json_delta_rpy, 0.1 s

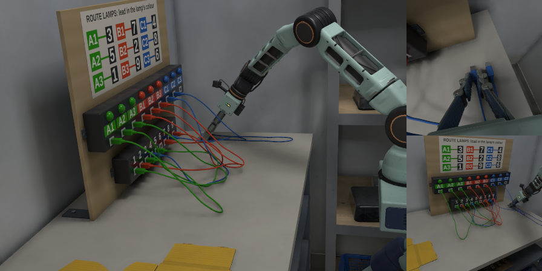R 683 -307 26, 61 3 -79, 5 -100 0, 14. Base. Camera 145 1249 570, 32 -89 -32, -95 -31 -7

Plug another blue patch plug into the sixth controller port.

{"arm": {"position": {"x": -2.2, "y": 0.1, "z": 10.5}, "grip": 0.00}}
